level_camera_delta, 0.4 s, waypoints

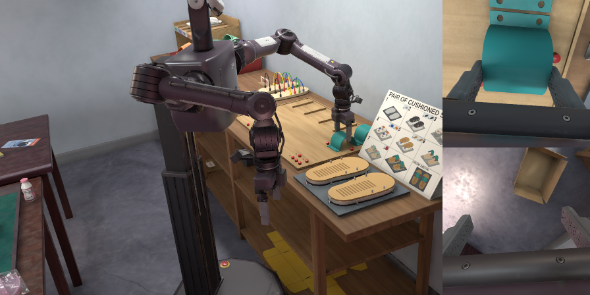R 48 687 1065, 0 100 0, 33 0 94, 110. L 431 894 1902, 0 100 0, 35 0 -94, 75. Base. Camera 953, -5 42 91, 99 13 0

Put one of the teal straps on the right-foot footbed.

R500500500 L465462469500486500497 B500500500
